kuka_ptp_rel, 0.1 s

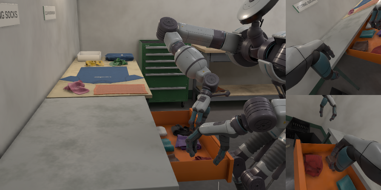R joints 135 13 -127 136 16 -60 110, 471 161 842, 14 15 -98, 68 70 21, 27, tips 22 33 153, 30 81 155, 6 81 155. L joints 145 103 -122 115 107 -41 -34, 568 506 901, 16 -12 -98, -80 57 -20, 64, tips 21 -16 153, 30 -100 155, 6 -100 155. Torso joints 391. Base. Camera 905 1321 1394, -13 -94 -30, -99 13 1

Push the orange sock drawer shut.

R: PTP_REL {A1 -2.43, A2 0.33, A3 1.61, A4 0.54, A5 -0.47, A6 -4.43, A7 -0.15}
R: GRIP(19.8)
R: SET_thumb({thumb_x -0.5, thumb_y 1.5, thumb_z 0.0})
L: PTP_REL {A1 0.05, A2 -0.08, A3 0.18, A4 0.09, A5 -0.16, A6 -0.11, A7 0.30}
L: GRIP(63.9)
SET_torso({t1 -1.3})
